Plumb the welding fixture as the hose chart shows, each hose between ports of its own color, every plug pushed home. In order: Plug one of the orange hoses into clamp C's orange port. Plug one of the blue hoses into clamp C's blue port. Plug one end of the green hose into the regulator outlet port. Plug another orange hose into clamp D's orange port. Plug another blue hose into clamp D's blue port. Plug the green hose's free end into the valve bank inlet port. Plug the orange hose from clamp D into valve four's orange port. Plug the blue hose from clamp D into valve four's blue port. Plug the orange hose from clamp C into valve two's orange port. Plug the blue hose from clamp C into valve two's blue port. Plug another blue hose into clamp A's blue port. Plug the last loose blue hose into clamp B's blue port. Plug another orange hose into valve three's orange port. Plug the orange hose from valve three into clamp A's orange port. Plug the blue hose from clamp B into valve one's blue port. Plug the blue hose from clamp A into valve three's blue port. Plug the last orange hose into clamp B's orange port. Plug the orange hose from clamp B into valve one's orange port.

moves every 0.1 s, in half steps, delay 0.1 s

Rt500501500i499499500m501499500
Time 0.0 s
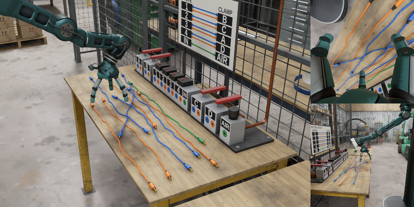C526 R448673622500600500584500554148t500416653i573542653m427542653e411590599

Rt500505500i493496501m507496501
Rt500524506i477487506m523487506
Rt500534507i477487505m523487505
Rt500534505i477487503m523487503
Rt500534500i477487500m523487500
Rt500533496i477487498m523487498
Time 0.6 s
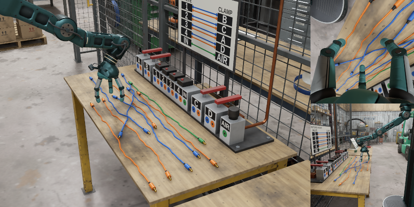C526 R448673622500600500584500554093t500449659i549528658m451528658e411590599

Rt500526494i478487496m521488497
Rt500517494i478488494m519489496
Ri479488492m517490496
Ri480488490
Ri481489489
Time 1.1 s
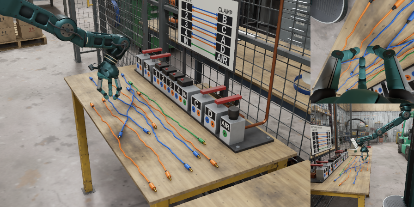C526 R448673622500600500584500554020t500485653i516509652m481511654e411590599

Ri482490486
Ri486492488
hold
R503504499499502497500
R509508495497508492500
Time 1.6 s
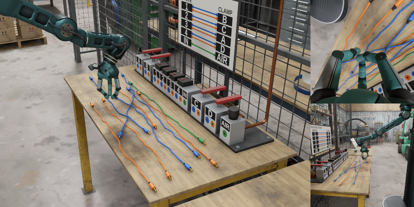C526 R448673622500600500584500554008t500486652i492495635m488507652e411590599

R512514492493512486500
R516518489491518481500
R519520487491522476500
R521520483490528469500
R521520479490534465500
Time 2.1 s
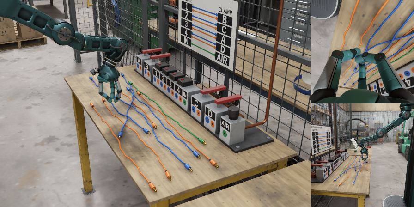C526 R452677619514599493590491543009t500486652i490494634m488507652e408595598

R518518475490538463500
R516514470491542461500
R511510466493548457500
R504506462496552454500
R495500458499556453500
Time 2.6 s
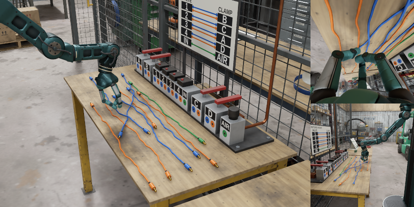C526 R458681611541587474591460510009t500486652i490494634m488507652e397608593

R483494455503560455500
R472490455507564455500
R462488452512564455500
R453486453517564457500
R446484454520564461500
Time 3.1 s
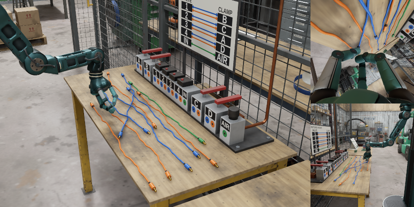C526 R453679599552569449559428463009t500486652i490494634m488507652e380620583

R442484459523564462500
R439484464526562466500
R438484468529558469500
R441482471532554473500
R443482476533550475500
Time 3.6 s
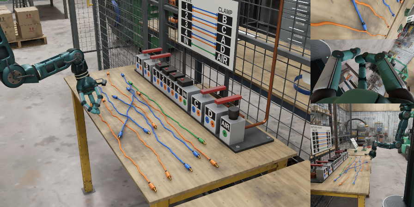C526 R437674588540567438502432427009t500486652i490494634m488507652e361627570

R446482483531546479500
R453484488530540483500
R459484493526534485500
R465484495525528489500
R471486496521524492500
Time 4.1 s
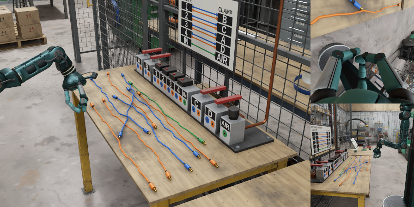C526 R423669584530578445459459419009t500486652i490494634m488507652e348628560

R477490496517518492500
R486492498511512494500
R494494499505506498500
hold
hold
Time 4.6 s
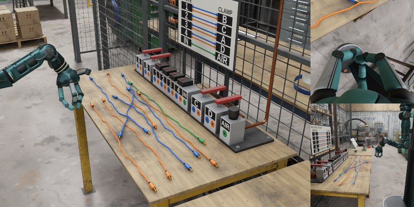C526 R417667583527584453445473421009t500486652i490494634m488507652e342627555

R500502500500500500500
hold
B501500499
B509500491
B523500477
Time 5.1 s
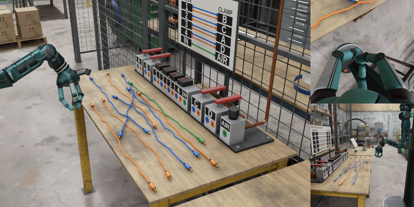C526 R417667583527584453445473421009t500486652i490494634m488507652e343627555

B538499462
R511504505 B549498451
B554497446
B553497448
R499498498500502500500 B545498457
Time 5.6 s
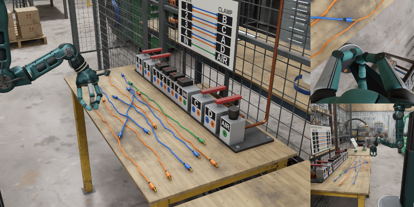C526 R439667581520584449435473430009t500486652i490494634m488507652e361627564

B533499470
B517500485
B510500498
B517500508
B532500515
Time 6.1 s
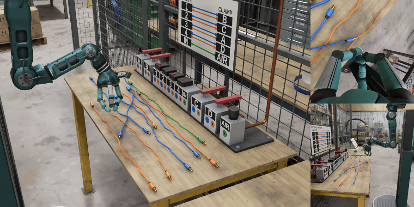C526 R455667578514584447427472437009t500486652i490494634m488507652e376627569

R509504504 B546501520
B553501523
R513506507500498502500 B554501523
B549501520
B538501516
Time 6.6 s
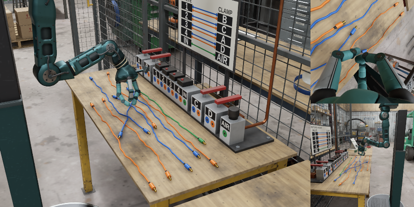C526 R477667593518584449433472431009t500486652i490494634m488507652e397627578

R489494495 B522500509
hold
hold
hold
R498500499
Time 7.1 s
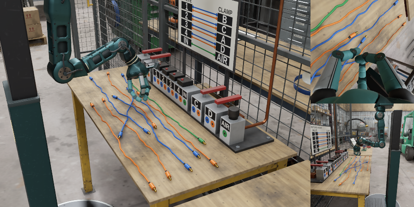C526 R485667600520584449435472429009t500486652i490494634m488507652e407627583

hold
hold
hold
hold
hold
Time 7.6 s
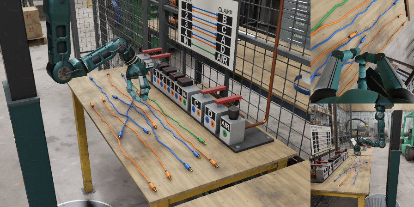C526 R485667600520584449435473429009t500486652i490494634m488507652e407627583

hold
R507512504500502500500
R514528510
R523542515500504500500
R528552519500506500500
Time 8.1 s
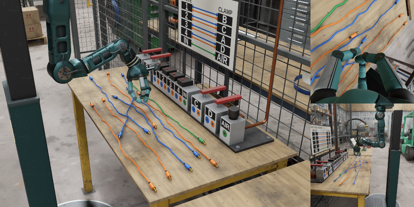C526 R486670601519584449434473430009t500486652i490494634m488507652e408628583

R528554519500506500500
R524552517501506498500
R519544512
R513534506502502501500
R508520500
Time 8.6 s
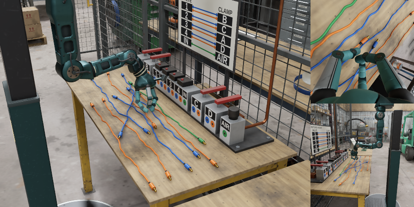C526 R493683605517584448431472433009t500486652i490494634m488507652e415628588

R503510497
R501504498
R498502499
hold
hold
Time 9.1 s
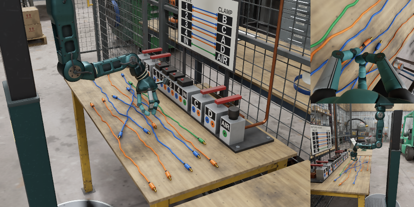C526 R494686605516584448430473434009t500486652i490494634m488507652e416628588

hold
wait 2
R507502492
R511504482
R516508475
R516514473
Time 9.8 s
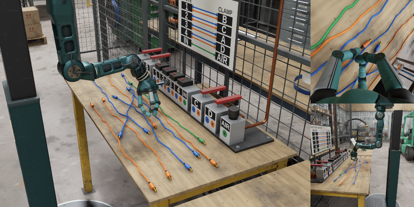C526 R495687603516584448430473433009t500486652i490494634m488507652e416628588

R512516479
R506514487
R504516495
R501518498
R500518500
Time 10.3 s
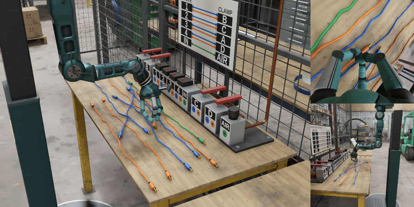C526 R498691599516584448430473433009t500486652i490494634m488507652e417628589

R498516499m498501501
R495512496m494504504
R491510495m488507507
R491512495m486508507
R492514493m482510508
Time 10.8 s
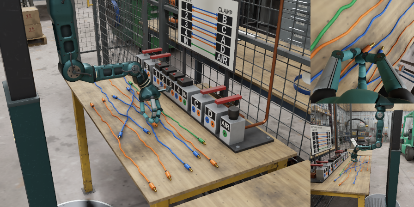C526 R497693599517584449430473433005t500486652i490494634m493504649e417628589

R492514493m479512508
R493514494
Rm479512508
R495512494499500502500m480512507
Rm481511507
